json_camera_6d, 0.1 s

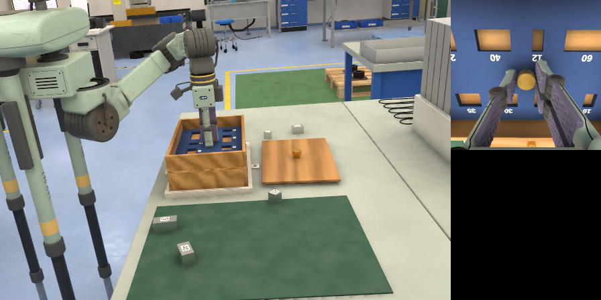R -43 -33 1178, 8 92 38, 2 -38 93, 25. Base. Camera 1357, -8 -92 -38
{"arm": {"position": [-0.043, -0.033, 1.178], "rotation": [-0.996, 0.068, 0.053, 0.023, -0.379, 0.925], "gripper": 0.025}, "base": [0.000, 0.000, 0.000]}

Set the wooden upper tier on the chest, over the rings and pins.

{"arm": {"position": [-0.043, -0.033, 1.178], "rotation": [-0.996, 0.068, 0.053, 0.023, -0.379, 0.925], "gripper": 0.037}, "base": [0.000, 0.000, 0.000]}
